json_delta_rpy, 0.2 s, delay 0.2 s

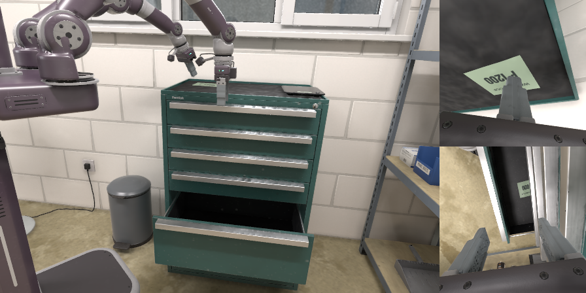R 544 -234 969, 3 0 -100, 76 64 2, 76. L 718 177 1019, 49 -1 -87, 2 100 0, 0. Camera -132 -969 1153, 63 69 -34, 75 -66 3

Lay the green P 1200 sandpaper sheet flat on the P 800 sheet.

{"right": {"position": {"x": 0.0, "y": -0.1, "z": 0.0}}, "left": {"position": {"x": 0.0, "y": -0.1, "z": 0.0}}}
